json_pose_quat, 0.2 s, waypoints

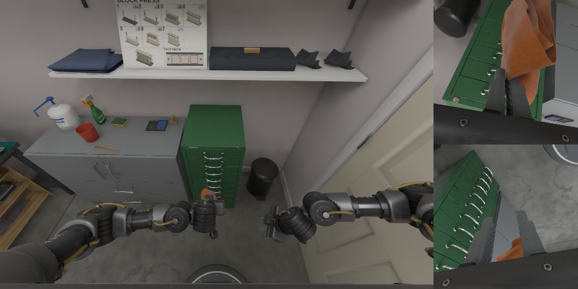R 337 -193 913, 26 26 -93, -92 34 -17, 30. L 419 20 938, 57 -9 -82, 3 100 -8, 5. Base. Head 0 48. Camera 122 1 1637, 67 0 -74, 0 -100 0
{"right": {"position": [0.337, -0.193, 0.913], "rotation": [0.185, -0.573, 0.798, 0.028], "gripper": 0.030}, "left": {"position": [0.419, 0.020, 0.938], "rotation": [0.300, 0.002, 0.953, -0.044], "gripper": 0.005}, "base": [0.000, 0.000, 0.000], "head": [0.001, 0.839]}

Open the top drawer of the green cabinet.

{"right": {"position": [0.343, -0.194, 0.910], "rotation": [0.183, -0.570, 0.801, 0.028]}, "left": {"position": [0.426, 0.020, 0.935], "rotation": [0.293, -0.001, 0.955, -0.046], "gripper": 0.007}, "base": [0.059, 0.000, 0.007], "head": [0.001, 0.851]}
